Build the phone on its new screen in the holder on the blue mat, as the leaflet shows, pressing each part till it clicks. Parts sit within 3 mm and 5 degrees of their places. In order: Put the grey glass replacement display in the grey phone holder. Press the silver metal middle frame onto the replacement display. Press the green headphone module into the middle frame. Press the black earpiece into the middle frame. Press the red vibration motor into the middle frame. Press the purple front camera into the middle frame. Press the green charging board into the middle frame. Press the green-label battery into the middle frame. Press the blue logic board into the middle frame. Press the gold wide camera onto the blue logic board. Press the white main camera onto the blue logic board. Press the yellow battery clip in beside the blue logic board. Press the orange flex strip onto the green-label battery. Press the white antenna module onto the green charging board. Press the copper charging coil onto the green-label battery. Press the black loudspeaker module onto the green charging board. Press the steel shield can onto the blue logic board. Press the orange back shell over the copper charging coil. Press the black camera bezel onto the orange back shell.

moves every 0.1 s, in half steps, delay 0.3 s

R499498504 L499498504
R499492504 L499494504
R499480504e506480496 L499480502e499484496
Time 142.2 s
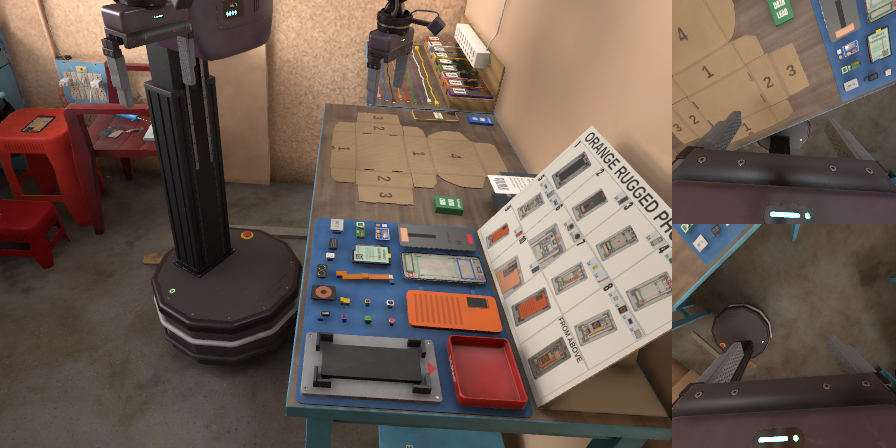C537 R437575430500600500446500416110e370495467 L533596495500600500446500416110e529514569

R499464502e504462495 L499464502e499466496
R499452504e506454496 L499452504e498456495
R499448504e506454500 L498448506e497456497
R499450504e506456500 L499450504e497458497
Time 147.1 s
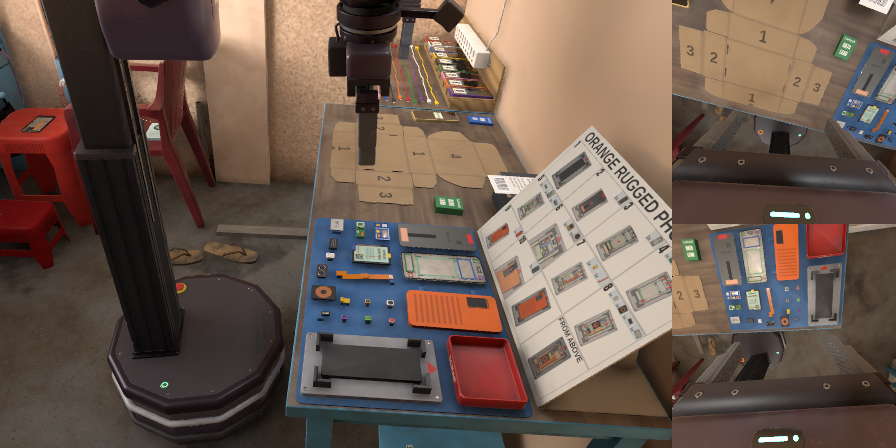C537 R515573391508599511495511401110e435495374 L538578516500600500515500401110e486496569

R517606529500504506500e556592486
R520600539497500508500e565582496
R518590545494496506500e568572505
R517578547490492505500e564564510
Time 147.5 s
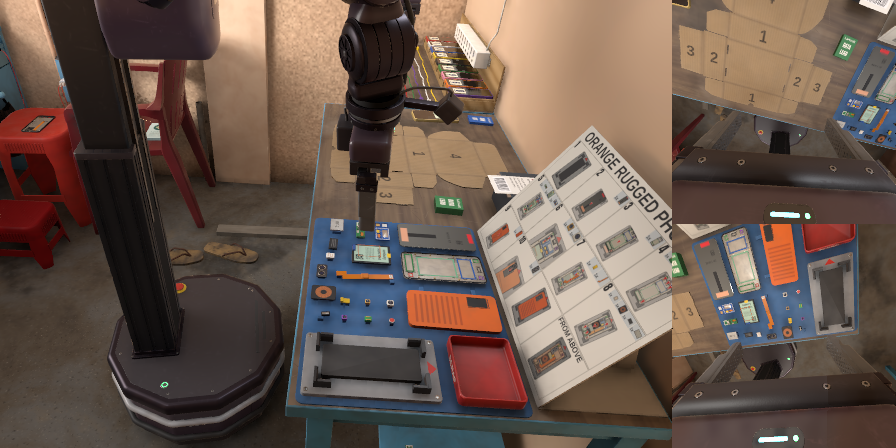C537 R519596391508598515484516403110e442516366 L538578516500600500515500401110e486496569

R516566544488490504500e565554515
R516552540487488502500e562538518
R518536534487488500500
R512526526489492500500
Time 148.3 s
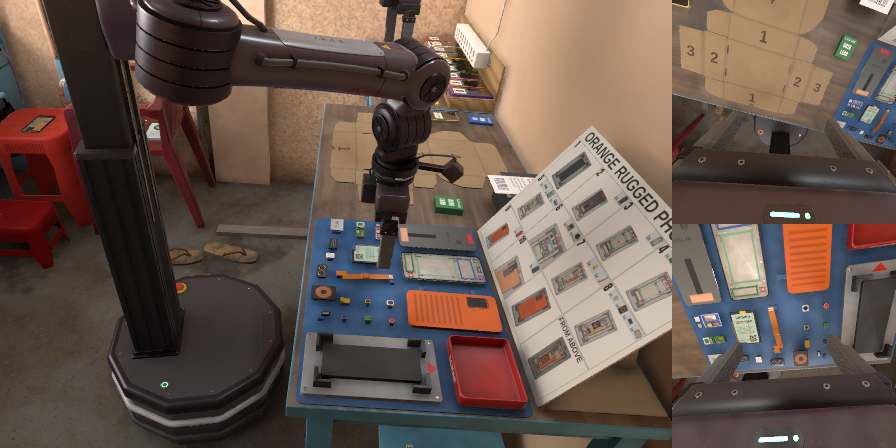C537 R528626407500600502494502400110e466538371 L538578517500600500515500401110e486496569

hold
hold
hold
hold
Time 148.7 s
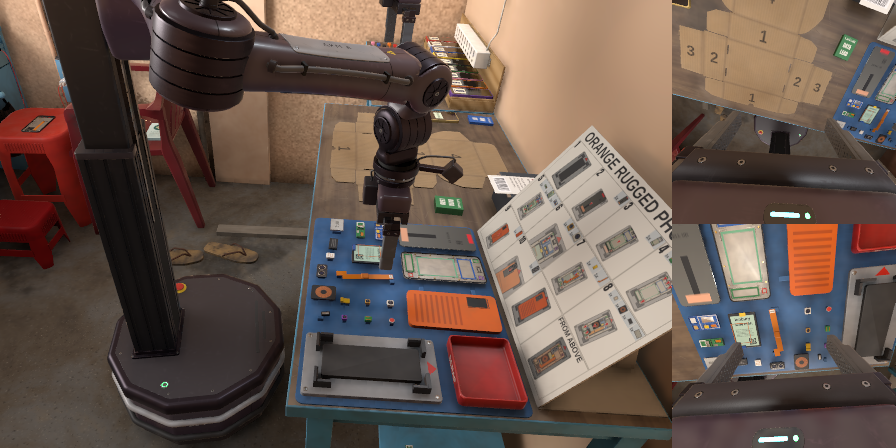C537 R529628408500600500496500400110e468540371 L538578516500600500515500401110e486496569

R497496503
R494496504
hold
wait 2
R513498517500500500478e527506514
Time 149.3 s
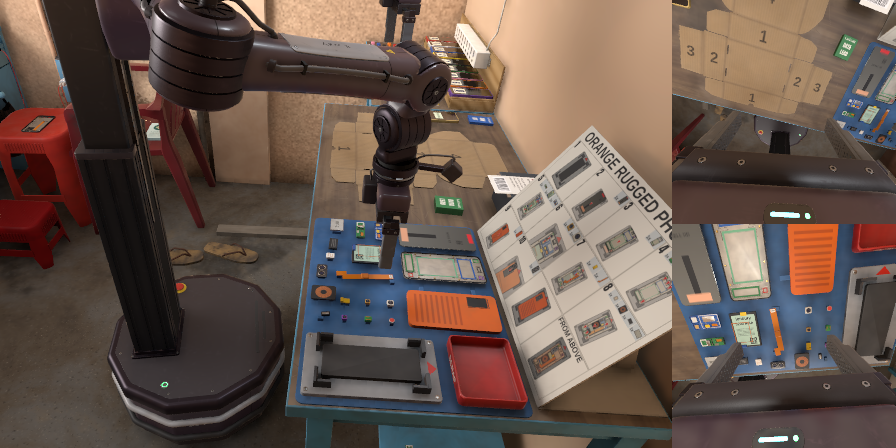C537 R528628408500600500496500400110e468540371 L538578516500600500515500401110e486496569

R533498539e548512526
R555498565e574516543
R573500586e598506565
R586502599e605488580
R589508602e605480597
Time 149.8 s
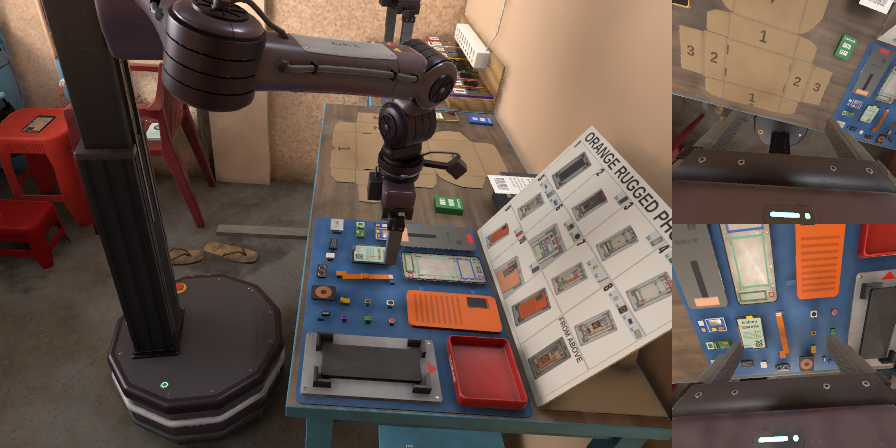C537 R532628412500600500496500400110e473541374 L538578516500600500515500401110e486496569

R580530590e592494605
R568554576e571518604
R543572552e541534581
R518574528
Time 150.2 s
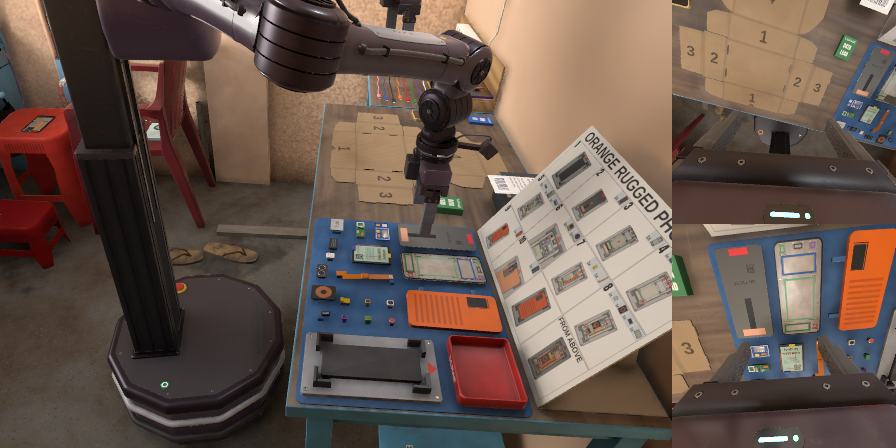C537 R551629433499600500496500400088e494539391 L539578517500600500515500401110e486496569

R503558510
R499538504
R496516501
R496504501
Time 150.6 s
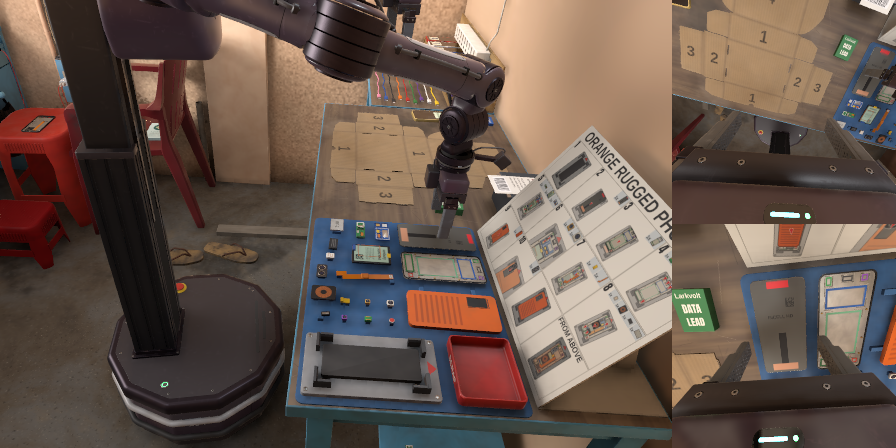C537 R562644445499600500496500400088e505544408 L539578517500600500515500401110e486496569

hold
hold
R497508503
R497516503
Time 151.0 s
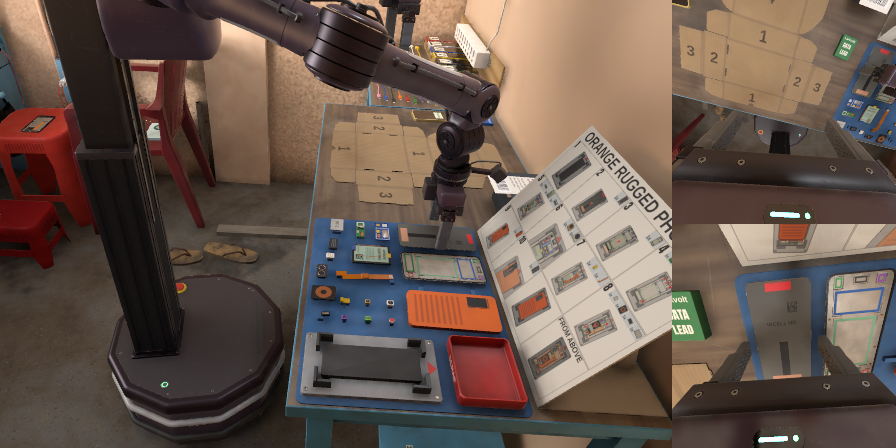C537 R562649445500600500496500400088e505547410 L538578516500600500515500401110e486496569

R497514501500498500500
R497506501500498500460
R496502501500500500460
R496498501500500500460
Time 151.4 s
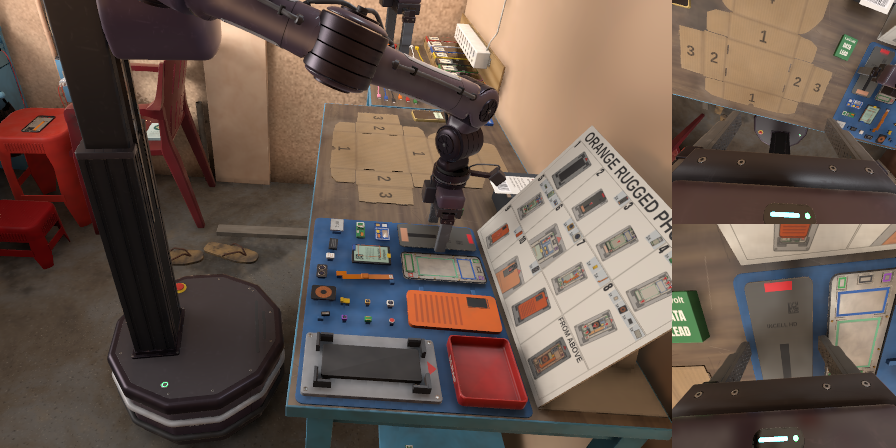C537 R562651445500600500496500400088e505548411 L538578516500600500515500401110e486496569

hold
R497498501501500498460
R497498501501500498490
R497496501500500500490
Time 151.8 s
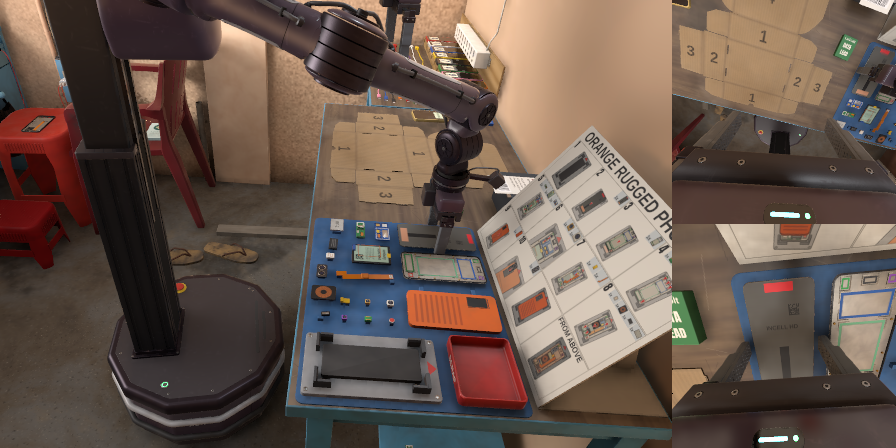C537 R562652445500600500497500400085e505549411 L538578516500600500515500401110e486496569

R497488501500500500490
R496472499
R490454488
R482444472
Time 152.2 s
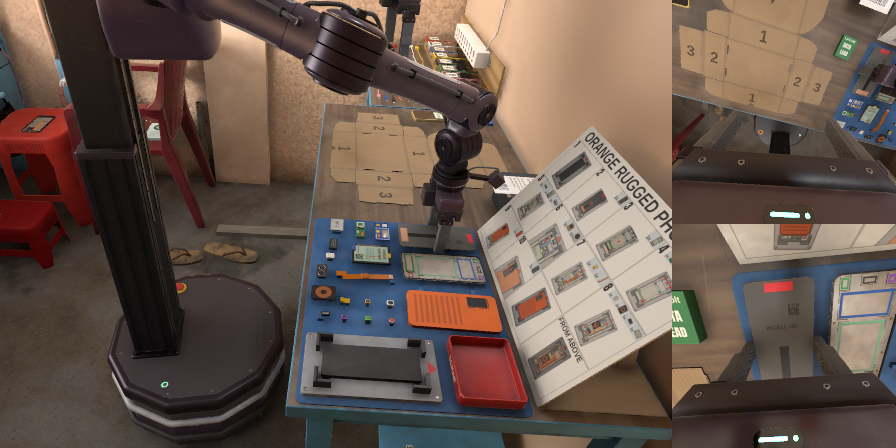C537 R562652445500600500497500400076e505549411 L538578516500600500515500401110e486496569

R467456437
R451474406
R446488391
R444496391
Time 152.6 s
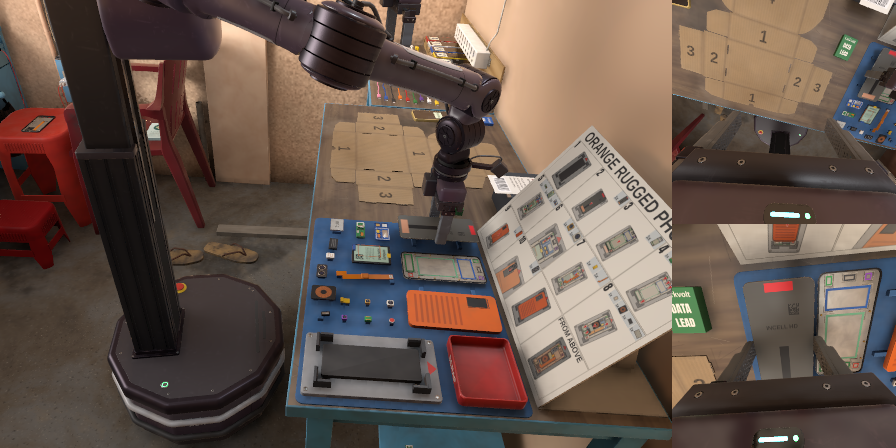C537 R561644442500600501497501400076e503545404 L538578517500600500515500401110e486496569

R444498391
R445498393
R445498393
R446498391
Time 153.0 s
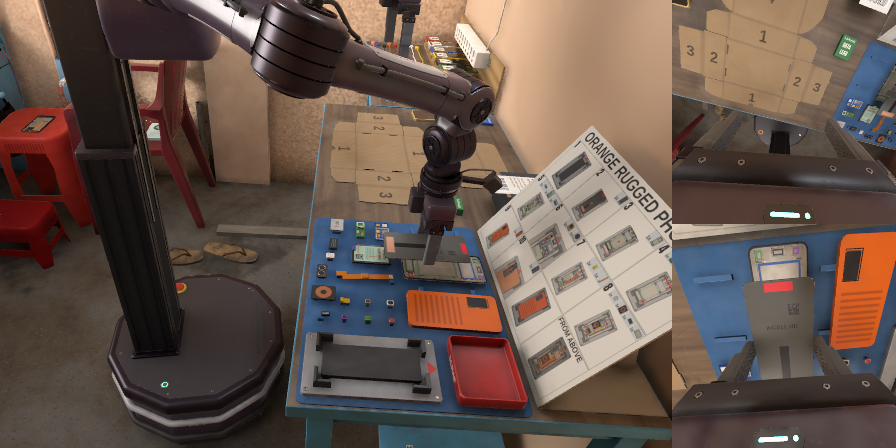C537 R549640419500600501497501400076e489541386 L538578516500600500515500401110e486496569

R444498391497502501500
R444498391
R448498396
R451500406
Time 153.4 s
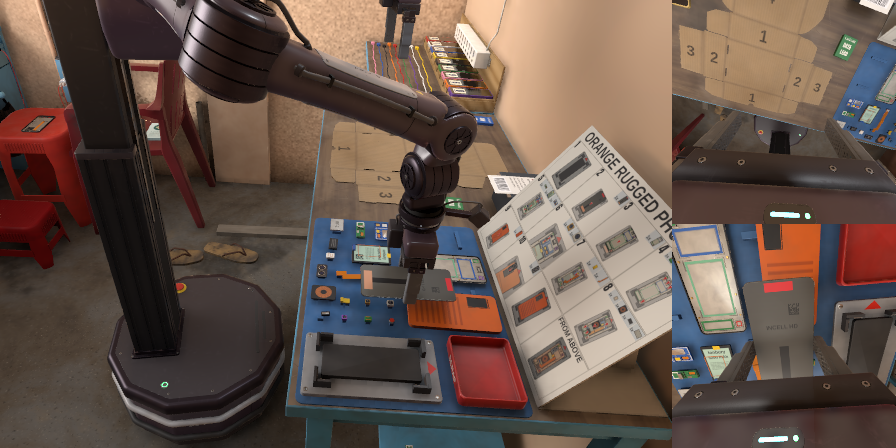C537 R537640394500600501497501400076e474538374 L538578517500600500515500401110e486496569

R462512427
R474524448
R485528476
R494524494
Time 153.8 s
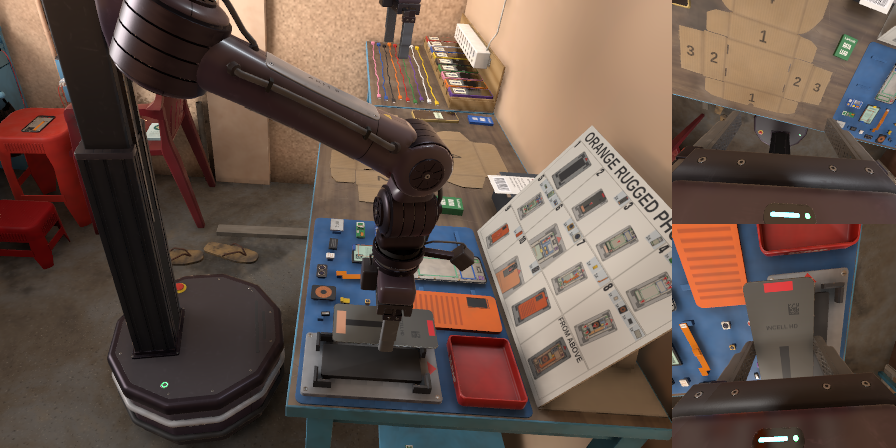C537 R526641371500600500496500400076e461535368 L538578516500600500515500401110e486496569

R497512501
hold
hold
hold
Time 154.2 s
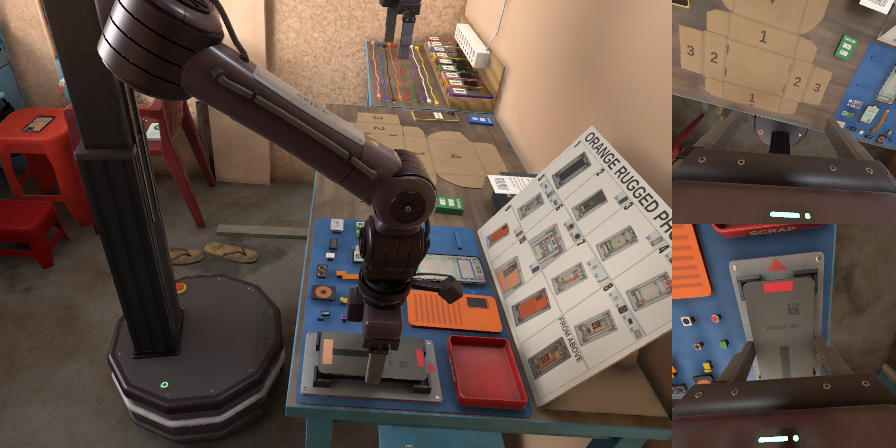C537 R523647364499600500496500400076e460536368 L538578516500600500515500401110e486496569

hold
R497506501501498498500
R499512504
R499510504
